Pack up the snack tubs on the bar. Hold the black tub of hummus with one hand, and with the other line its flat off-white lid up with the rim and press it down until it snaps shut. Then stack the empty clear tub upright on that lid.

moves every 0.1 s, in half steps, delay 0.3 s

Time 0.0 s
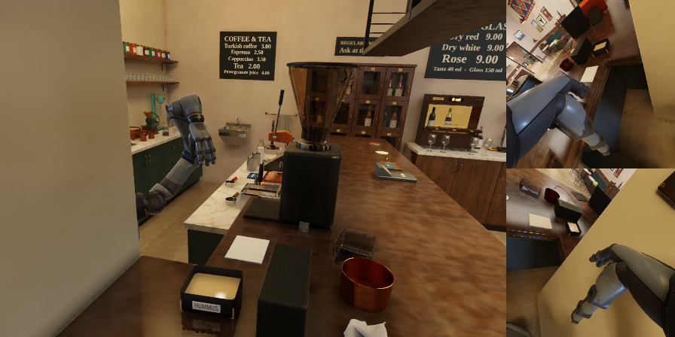C517 R381545467500600500553500415096t517487622i529606624m506607625r482607621e304561486 L449572516500600499446501584096t517513622i529394624m506393625r482393621e429592597

hold
R500496500 L500496500
R500488500e500488500 L500486500e500488500
R500476500e497474499 L498474501e501474502
R498462501e497462499 L498464501e501464502
R498452501e504458502 L498454501e497454499
R500444500e513456506 L500444500e491446496
R500450500e509456504 L499450498e495450496
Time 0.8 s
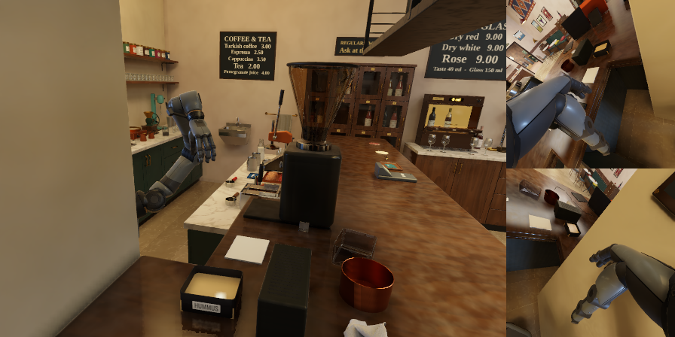C517 R381541467500600500553500415096t517487622i529606624m506607625r482607621e305559486 L449569516500600499446501584096t517513622i529394624m506393625r482393621e429589597

R500458500e500458500 L502458499e500458500
R499460498e497458499 L500460500e503460501
R499458498e500458500 L500458500e500458500
R500458500e500458500 L500458500e500458500
R500458500e500458500 L500458500e500458500
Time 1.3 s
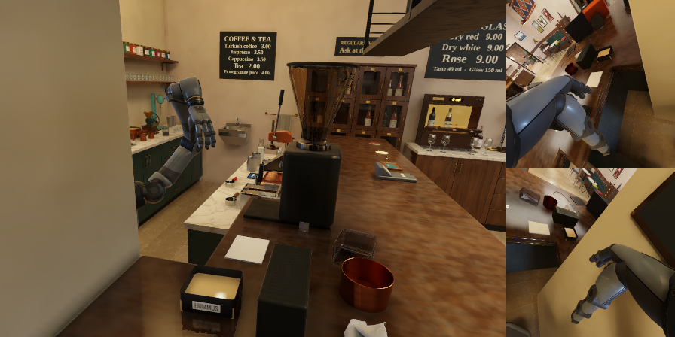C517 R381528467500600500553500415096t517487622i529606624m506607625r482607621e306547487 L449556516500600500446500584096t517513622i529394624m506393625r482393621e428576596

R500458500e499458498 L500458500e500458500
R500460500e496458498 L500460500e503460501
R500460500e497458499 L500460500e503460501
R498456501e501458502 L498456501e500458500
R498458501e500458500 L498458501e500458500
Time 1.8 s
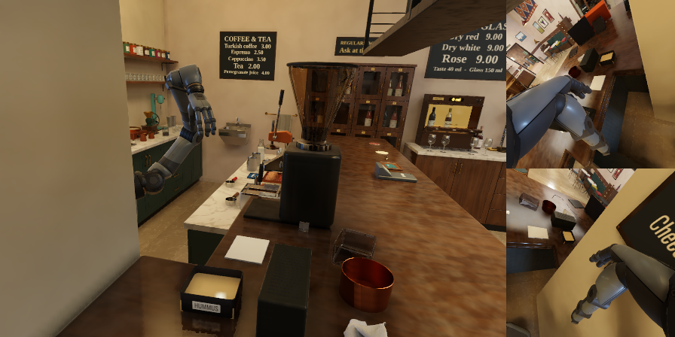C517 R381516467500600500553500415096t517487622i529606624m506607625r482607621e306536487 L449544516500600500446501584096t517513622i529394624m506393625r482393621e428565596

R500460500e497458499 L500460500e501460502
R500466500e490458494 L500466500e507464503
R500478500e486466492 L499478498e509476504
R500490500e492482495 L499490498e507490503
hold
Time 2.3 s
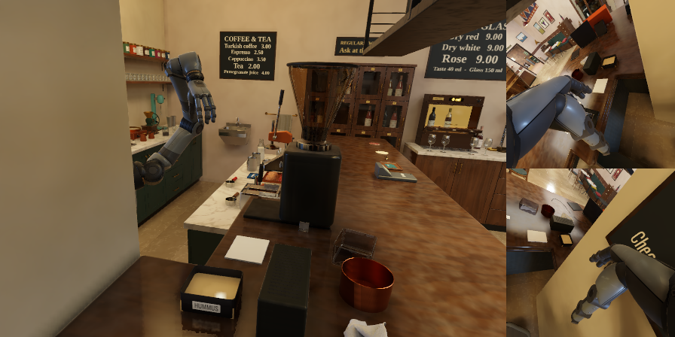C517 R381505467500600500553500415096t517487622i529606623m506607625r482607621e306524487 L449533516500600499446501584096t517513622i529394624m506393625r482393621e428554597

hold
L506508494498496501500t500498501i500502501m500502500r500502500
L514518485497492502500t500493502i499507501m500508500r501508500
L526534473495488503500t500489501i499511501m500512500r501512500
L533550462491484505500t500490501i499512500m500512500r501512500
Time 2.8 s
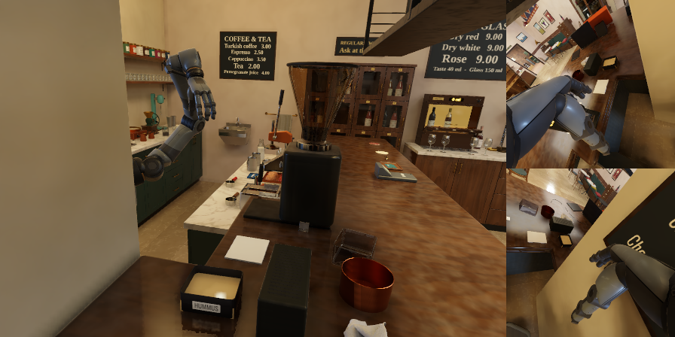C517 R381504467500600500553500415096t517487622i529606624m506607625r482607621e304520486 L449531516500600499446501584096t517513622i529394624m506393625r482393621e430551597

L543562451489478504500t500488500i499512500m500512500r501512500
L551572444487474505500t500489500i499512500m500512500r501512500
L551576441485472506500t500488500i499513500m500512500r501512500
L550576440485474506500t500488500i499512500m500512500r501512500
L550574440485474506500t500489500i500505500m500505500r500505500
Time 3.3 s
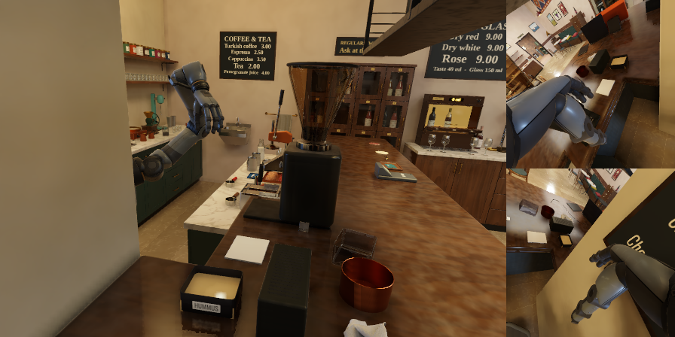C517 R381504467500600500553500415096t517487622i529606623m506607625r482607621e304520486 L458544507497600492433504574072t517498624i527410625m506409625r483409621e436557597

L550574440485472506500t500497500i500504500m500505500r500505500e533540481
L551576441487472505500t500498500m500503500r500503500e497498499
L552574443490472506500m500501500e465446507
L550566440495474503500t500491499i500505499m500502499e441402486
L548562432501478502500t500499500i500501500m500501500
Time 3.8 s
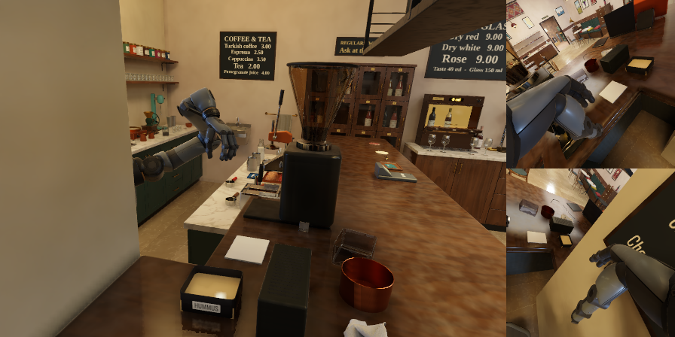C517 R382504467500600500553500415096t517487622i529606624m506607625r482607621e304520486 L473564490494597477416508554046t517485624i526423625m506422625r485422621e449570591

L544558422508482498500t500493499i500504500m500503500
L547554414512484497500t500502500i500498500m500501500e476438389
L546552410517486497500i500498500e498472375
L543552412517488497500m500499500e513502378
L529540431512492497500e523522410
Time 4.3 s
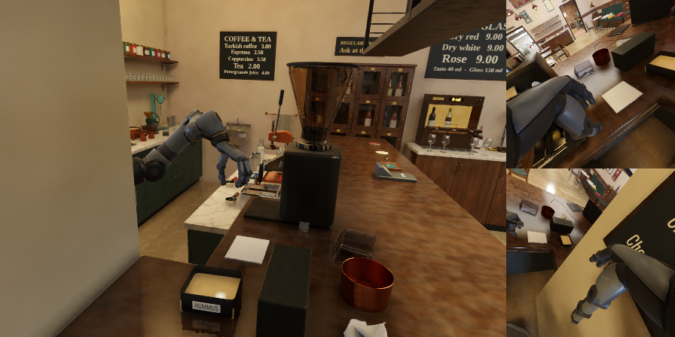C517 R381503468500600500553500415096t517487622i529606624m506607625r482607621e304520486 L485582472497597478407506537038t517480623i526427625m506425624r485424621e436549583

L517526455508496498500e527534444
L511516468505496497500e530542461
L510514471505496497500e535552465
L510516471505496497500e541566466
L514516477e537566473
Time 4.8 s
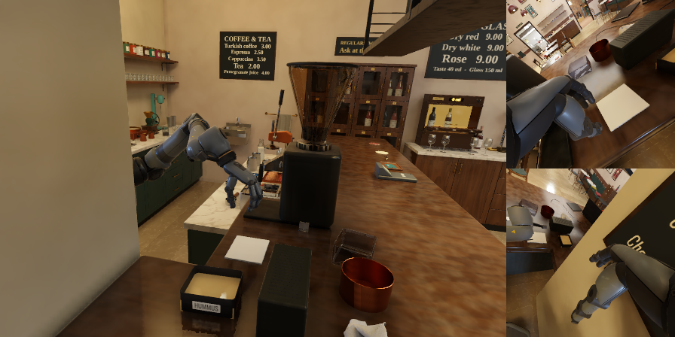C517 R381504467500600501553500415096t517487622i529606624m506607625r482607621e304520486 L493593454500599490405503530041t517482623i526424624m506424624r485424621e440549556

L510512489500498500500e521540488
L503502498e506512499
hold
hold
hold
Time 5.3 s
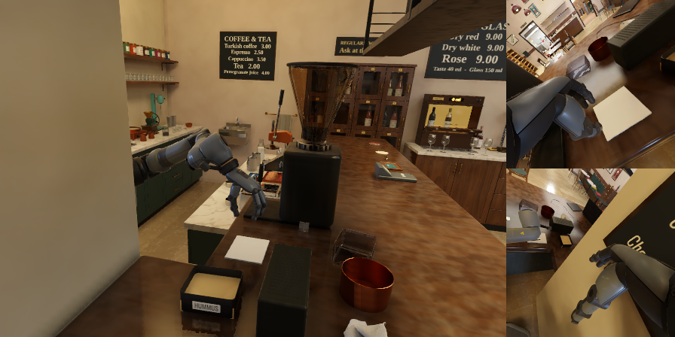C517 R382504467500600501553500415096t517487622i529606624m506607625r482607621e305520486 L496598449501600493404502527041t517482623i526424624m506424624r485424621e448563549

hold
hold
L500500500
L498500501
hold
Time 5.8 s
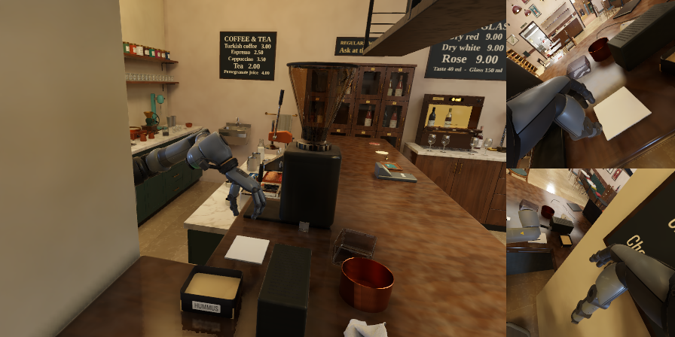C517 R381504467500600500553500415096t517487622i529606623m506607625r482607621e305520486 L496597449501600492404503527041t517482623i526424624m506424624r485424621e448563549

hold
L499500498
hold
hold
L495496508
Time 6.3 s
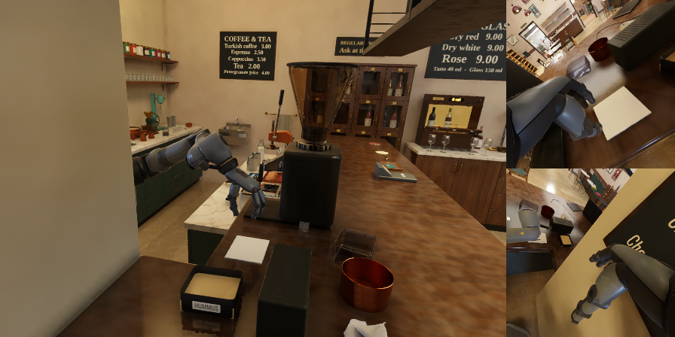C517 R381503467500600500553500415096t517487622i529606624m506607625r482607621e305520486 L496597449501600492404503527041t517482623i526424624m506424624r485424621e448563549

L485490518e498486520
R498500501 L472480535e494474541
L461474551e493470558
L450468569e495478573
L440464580501500502500
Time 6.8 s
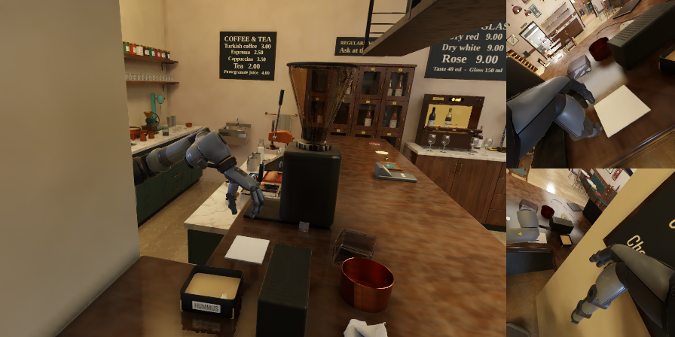C517 R382504467500600500553500415096t517487622i529606624m506607625r482607621e304520486 L494596451501600492404503527041t517482623i526424624m506424624r485424621e448562551

L438460584
L438460584
L445462575
L450466565
L463474548
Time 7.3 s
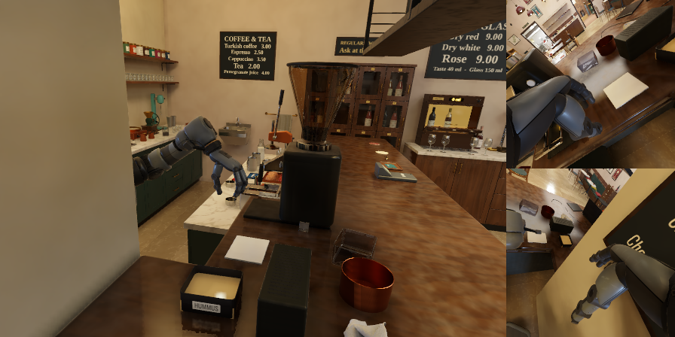C517 R381504467500600500553500415096t517487622i529606623m506607625r482607621e304520486 L480586471502600492404504527041t517482623i526424624m506424624r485424621e447559570

L475482531
L489490516
L496498505
L500500500
hold
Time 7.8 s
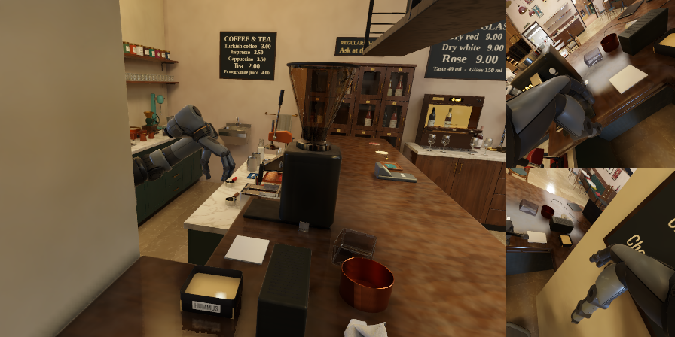C517 R381504467500600500553500415096t517487622i529606623m506607625r482607621e304520486 L470579485502600492404504527041t517482623i526424624m506424624r485424621e447563583

hold
hold
hold
L499498503
hold
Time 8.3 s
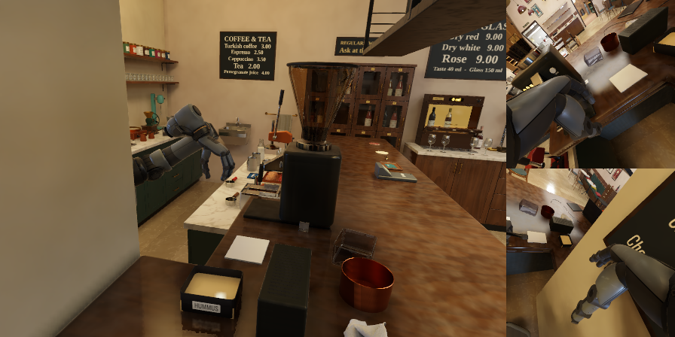C517 R381504467500600500553500415096t517487622i529606624m506607625r482607621e304520486 L470579485501600493404503527041t517482623i526424624m506424624r485424621e447563583

hold
hold
hold
hold
L503500501498498501500
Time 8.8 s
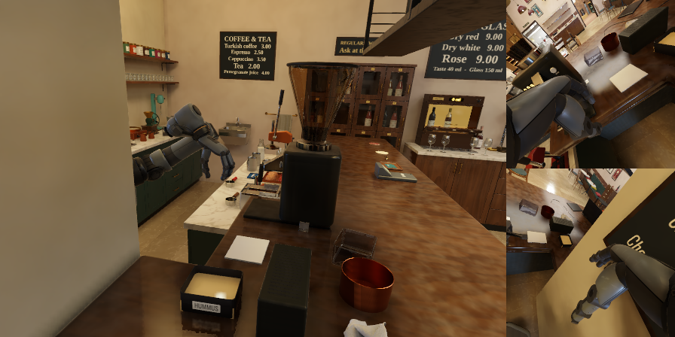C517 R381504467500600500553500415096t517487622i529606624m506607625r482607621e304520486 L470579485501600493404503527041t517482623i526424624m506424624r485424621e447563583

L507498503
L508498505498498501500
L509496507497496499500
L512496509496496500500
L513496511496496500500e497500511
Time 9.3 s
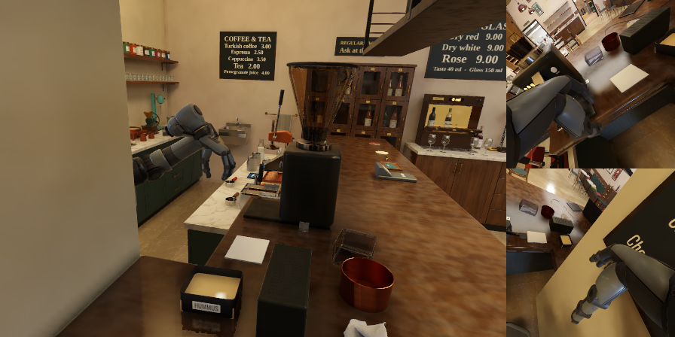C517 R381504467500600500553500415096t517487622i529606624m506607625r482607621e304520486 L471579486501600492403503526041t517482623i526424624m506424624r485424621e447563584

L516496511496494500500e496498512
L516496511494494501500e497502511
L519498512495494503500e498506513
L522498513493494504500e500508512
L522498513493492504500e501510513
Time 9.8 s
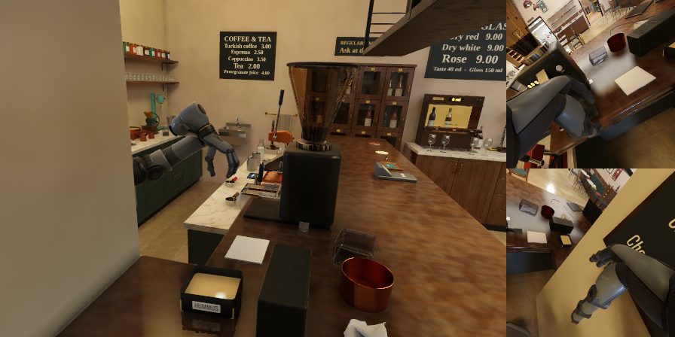C517 R381504467500600500553500415096t517487622i529606624m506607625r482607621e304520486 L474578488501599488402503521041t517482623i526424624m506424624r485424621e447564586

L522500513491492505500e501510513
L522502510491494505500e501512513
L520502507490494506500e503514510
L519506505490494506500e505514509
L520506502490496506500
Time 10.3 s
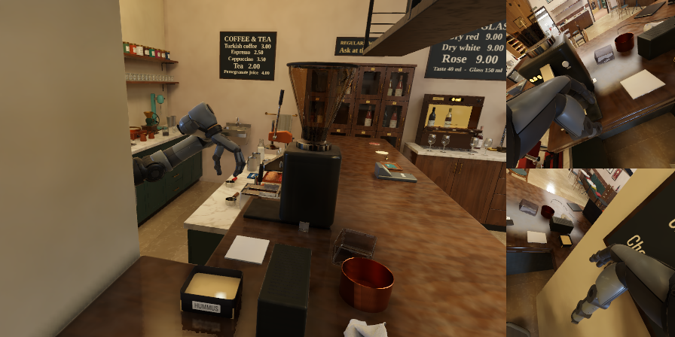C517 R381504467500600500553500415096t517487622i529606624m506607625r482607621e304520486 L480577492498598481401501515041t517482623i526424624m506424624r485424621e447566589

L517506497491498508500
L515510494492498510500
L511510491489498509500e511518498
L508512486489498509500e516524495
L504510479489502509500e514518489
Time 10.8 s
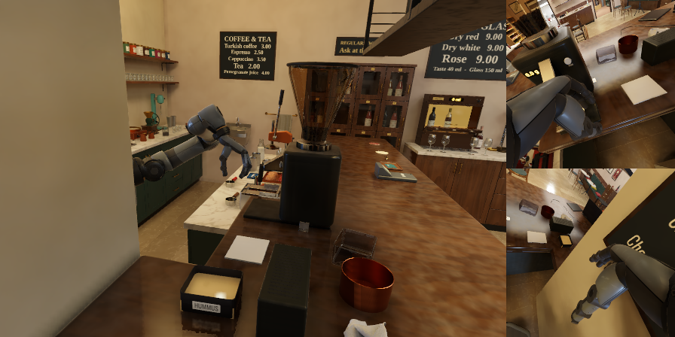C517 R381504467500600500553500415096t517487622i529606624m506607625r482607621e304520486 L486578492492596472401495511041t517482623i526424624m506424624r485424621e448569591

L502512476492502510500e512512488
L497510472493502509500e512510486
L492506467492504507500e513508483
L488508465492506507500e510504482
L488508465495506508500e509500480
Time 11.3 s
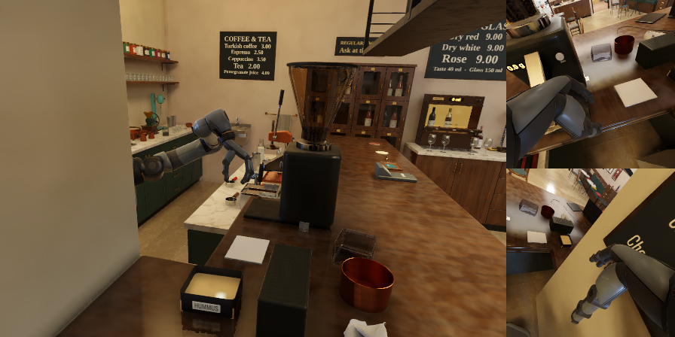C517 R381504467500600500553500415096t517487622i529606624m506607625r482607621e304520486 L487581488484592463401487511041t517482623i526424624m506424624r485424621e451574590

L486502464494506506500e510498478
L483502464496506505500e508496479
L478502464498506504500e507492480
L477500465498506504500e506490478
L478498467e504488479
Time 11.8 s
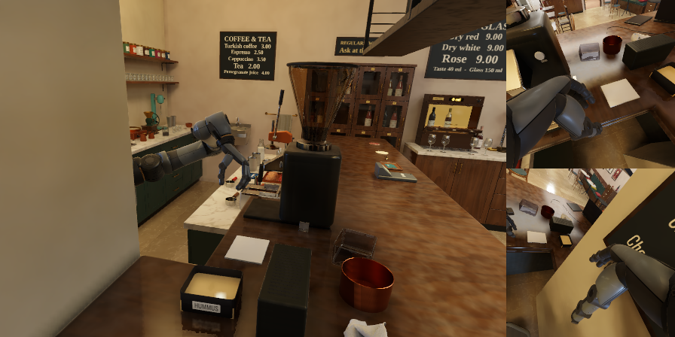C517 R381504467500600500553500415096t517487622i529606624m506607625r482607621e304520486 L485583479476588459403482517041t517482623i526424624m506424624r485424621e455575584

L480498470498504501500e502486480
L481496472500506500500e501486483
L481496476e500484484
L482494478499504498500e499484487
L484494481e498486489
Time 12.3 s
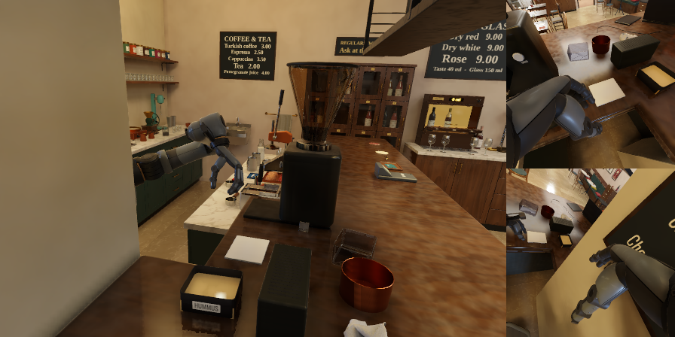C517 R381504467500600500553500415096t517487622i529606624m506607625r482607621e304520486 L479583470472587459405479521041t517482623i526424624m506424624r485424621e456572579

L485494483499502498500e498486489
L486494485e497486490
L488494488501502497500e498488492
L490494492e497490495
L494496494e497490495
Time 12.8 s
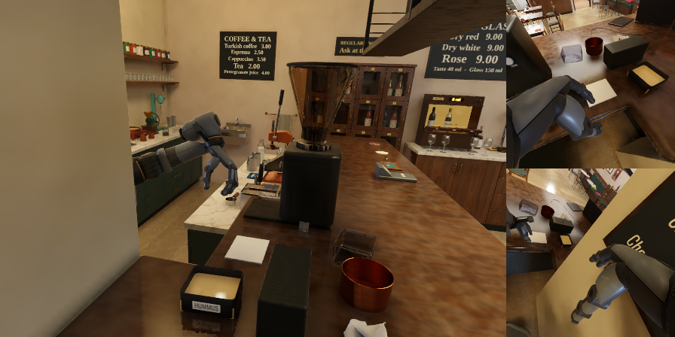C517 R381504467500600500553500415096t517487622i529606624m506607625r482607621e304520486 L475581464472587459405480524041t517482623i526424624m506424624r485424621e456568575

L494496494500502500500e498492497
hold
hold
L499500498
hold
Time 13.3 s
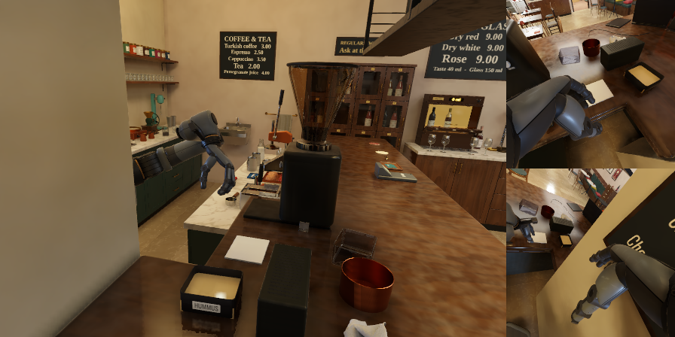C517 R381504467500600500553500415096t517487622i529606624m506607625r482607621e304520486 L473580462472587460405481526041t517482623i526424624m506424624r485424621e455565573

hold
hold
L506508494502500496500
L512516486508500493500
L525528471513500490500
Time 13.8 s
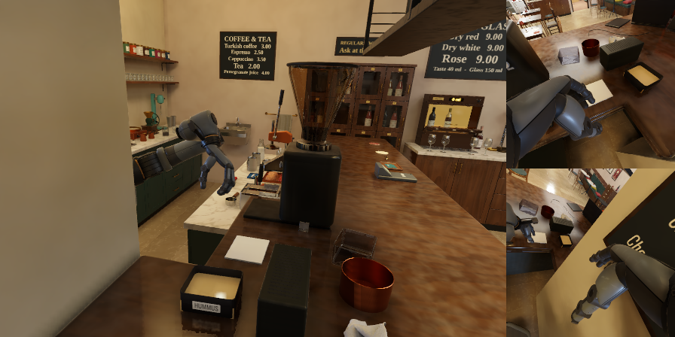C517 R381504467500600500553500415096t517487622i529606624m506607625r482607621e304520486 L473580462472587460405481526041t517482623i526424624m506424624r485424621e455565573

L536542460518500487500
L548554448522500482500
L553560440526500477500e504500416
L554564438528500476500
L554562438526502477500
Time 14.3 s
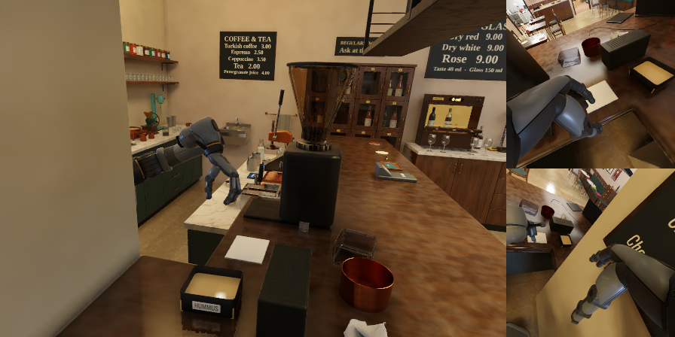C517 R381504467500600500553500415096t517487622i529606623m506607625r482607621e304520486 L479588456479593470404486524041t517482623i526424624m506424624r485424621e457565565

L549558445523502479500
L541548455519500482500
L530534468513500487500
L519520482508500490500
L509508492
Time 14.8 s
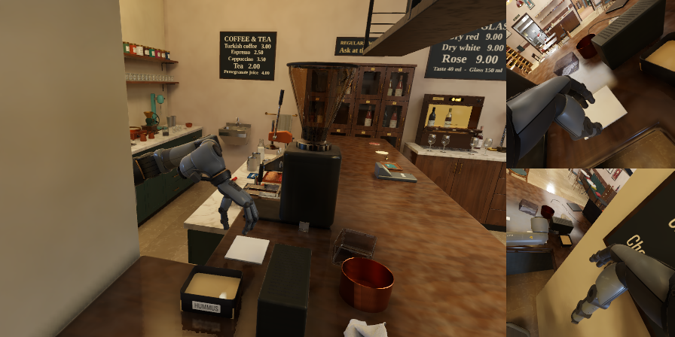C517 R381504467500600500553500415096t517487622i529606624m506607625r482607621e304520486 L494604441497600494403498523041t517482623i526424624m506424624r485424621e456568541

hold
L500500500500500500500
hold
hold
hold
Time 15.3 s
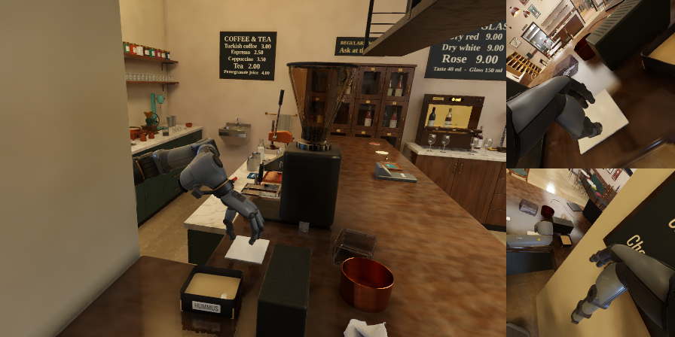C517 R381504467500600500553500415096t517487622i529606624m506607625r482607621e304520486 L498608437502600500403502523041t517482623i526424624m506424624r485424621e455570533

hold
L506508506500498500500
L513516513498496501500
L515528514
L516532511498498501500e505504509
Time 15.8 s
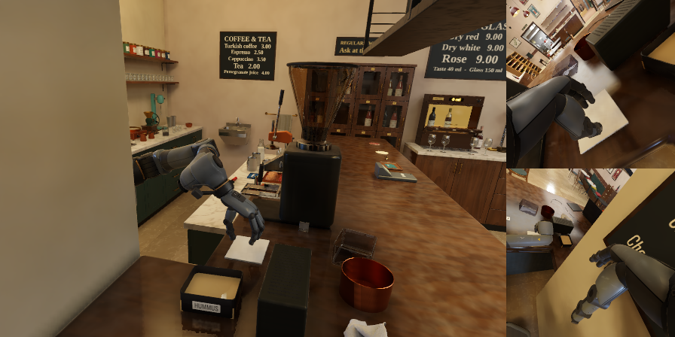C517 R381504467500600500553500415096t517487622i529606624m506607625r482607621e304520486 L498609437502600500403502523041t517482623i526424624m506424624r485424621e455570533

L509528507500498500500
L501516502
hold
hold
hold
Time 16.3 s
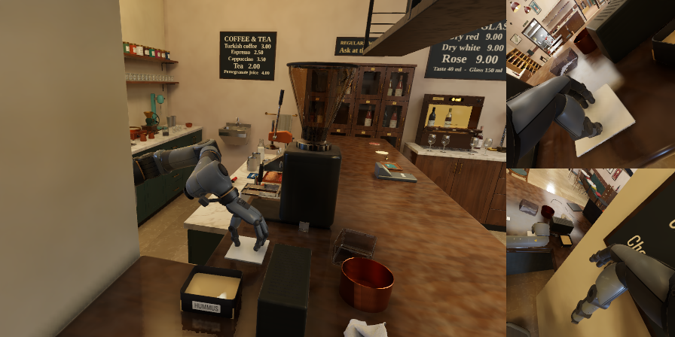C517 R382504467500600500553500415096t517487622i529606624m506607625r482607621e304520486 L501615440502600499402502521041t517482623i526424624m506424624r485424621e456571535

L502508499t500502501
Lt500503501
L500506500
hold
L499506505
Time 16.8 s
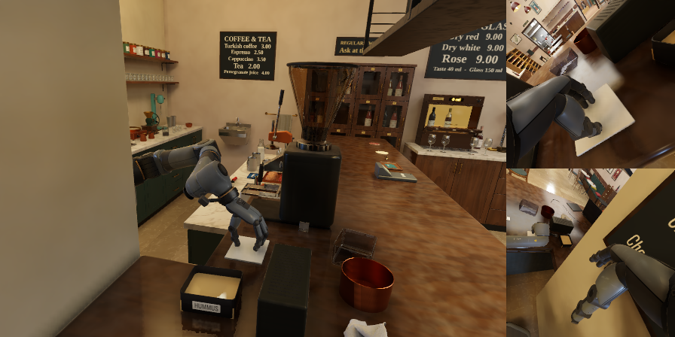C517 R381504467500600500553500415096t517487622i529606624m506607625r482607621e304520486 L501615440502600499402502521041t517481623i526424624m506424624r485424621e456572535

L496506512t500503500
L494504525t499504500
L492504537
L489504551
L487504559
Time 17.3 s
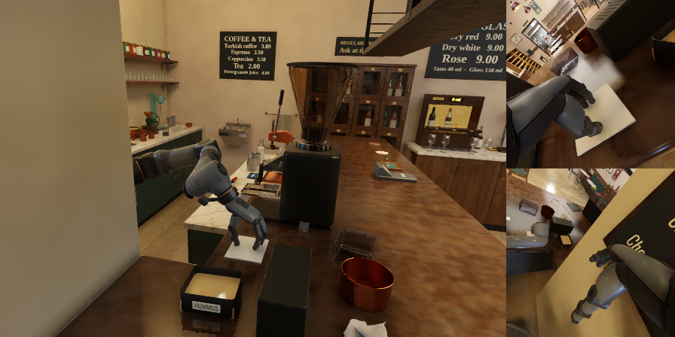C517 R381504467500600500553500415096t517487622i529606624m506607625r482607621e304520486 L500615442501600499402502521041t518481624i526424624m506424624r485424621e456571536

L487504564503502501500t498502500
L485504565
L484504563
L483504561
L486504555t499501500
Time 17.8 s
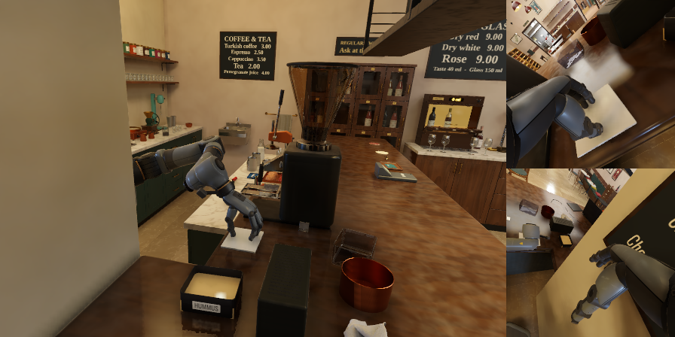C517 R381504467500600500553500415096t517487622i529606624m506607625r482607621e304520486 L497615456502600499402502521043t517483624i526424624m506424624r485424621e459571550

L489504548
L493504535
L496504521t499500500
L499504510
hold
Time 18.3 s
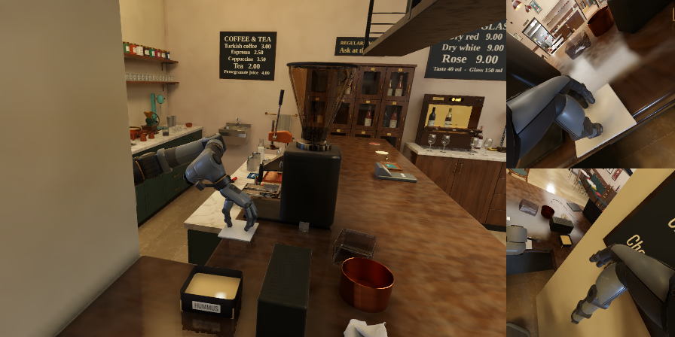C517 R381504467500600500553500415096t517487622i529606623m506607625r482607621e304520486 L493615469502600499402502522043t517483623i526424624m506424624r485424621e459571565

hold
Lt499500501
L500498500500500500500
L500490500
L502480499500502500500
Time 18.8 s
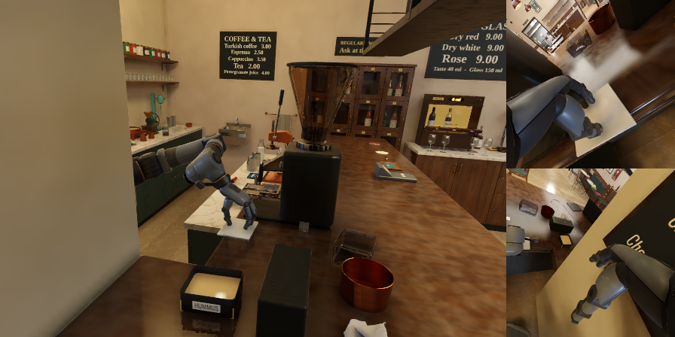C517 R381504467500600500553500415096t517487622i529606624m506607625r482607621e304520486 L493615471502600500402502522043t516483623i526424624m506424624r485424621e458571568

L499470491500508500500t501499499
L498464480500512500500
L498466466500518500500
L497474453500526500500
L498484443499532498500
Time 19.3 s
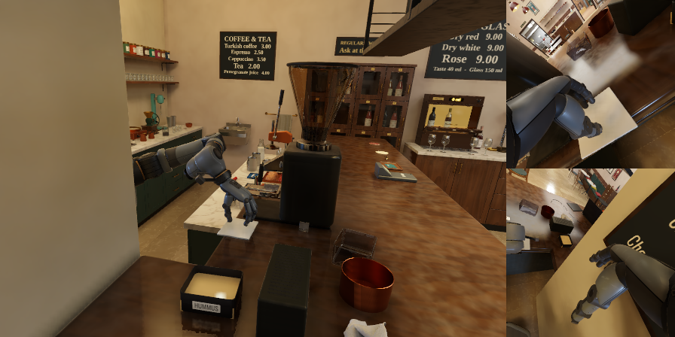C517 R381504467500600500553500415096t517487622i529606624m506607625r482607621e304520486 L493610470501600500403501525042t516483624i526424624m506424624r485424621e458570567

L498494438499536498500
L497500437500538500500
L496500435500538500500
L497498437499536498500e499498459
L497498437499536498500
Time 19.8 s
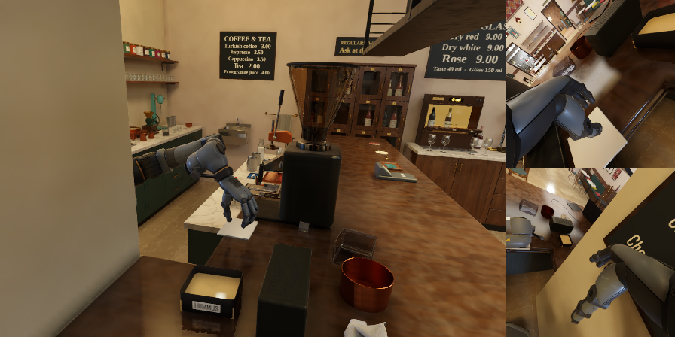C517 R381504467500600500553500415096t517487622i529606624m506607625r482607621e304520486 L493605456501600499414502550042t517482623i526424624m506424624r485424621e459569560

L497498437497538499500
L497498437498538501500
L497498437499536498500
L495498438498536497500
L492498440496536498500
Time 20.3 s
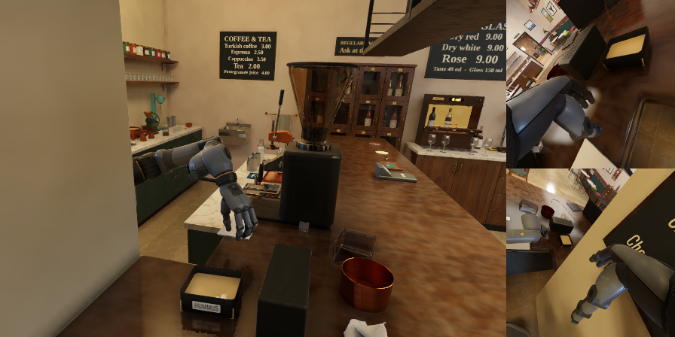C517 R381504467500600500553500415096t517487622i529606624m506607625r482607621e304520486 L492605439502600498436502577042t517482623i526424624m506424624r485424621e458570548

L489494443495536496500
L486494445493536492500
L483494447490536492500
L482494450490536492500
L485494451490534492500
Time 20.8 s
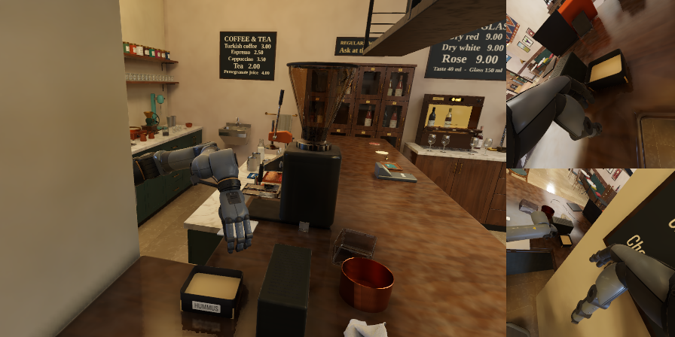C517 R381504467500600500553500415096t517487622i529606623m506607625r482607621e304520486 L490604422503600495466506594042t517482623i526424624m506424624r485424621e456573533

L484492449490534492500
L484492449492534491500
L485494455492532491500
L487494463493526492500
L491494473494518494500
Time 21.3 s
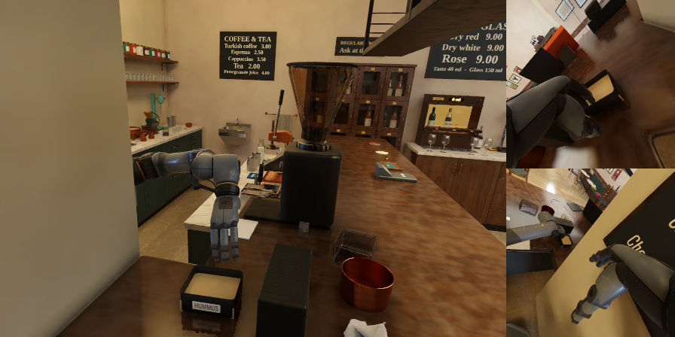C517 R381504467500600500553500415096t517487622i529606624m506607625r482607621e304520486 L486603408508599485498516599042t517482623i526424624m506424624r485424621e452577521

L494496482496512498500
L499498494
hold
hold
L500500500
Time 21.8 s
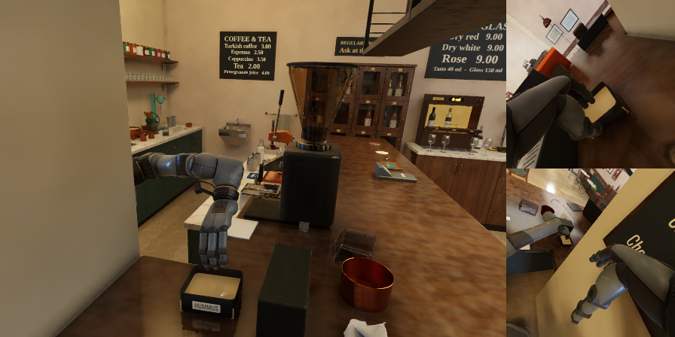C517 R381504467500600500553500415096t517487622i529606624m506607625r482607621e304520486 L484602400509597478517520597042t517482623i526424624m506424624r485424621e443578508

hold
L502508503501504497500
L504516507501508497500
L505526509501508497500
L505532509
